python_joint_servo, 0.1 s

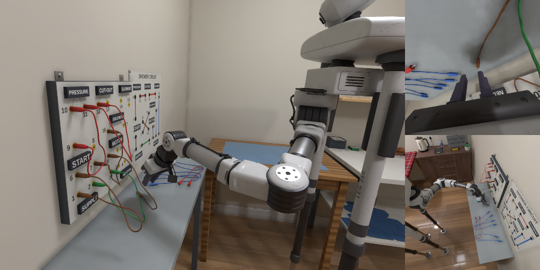R joints -65 71 89 109 -69 -63 -6, 805 0 867, 46 -35 -82, 61 79 1, 26. Torso joints 650. Base. Camera 615 773 1247, 0 -97 -24, -100 -1 6
arm.servo_j([-1.138, 1.236, 1.545, 1.903, -1.198, -1.091, -0.096])
arm.gripper.move(0.026)
torso.move(0.650)
base.move(0.000, 0.000, 0.000)

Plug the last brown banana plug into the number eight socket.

arm.servo_j([-1.061, 1.236, 1.530, 1.792, -1.202, -1.066, -0.066])
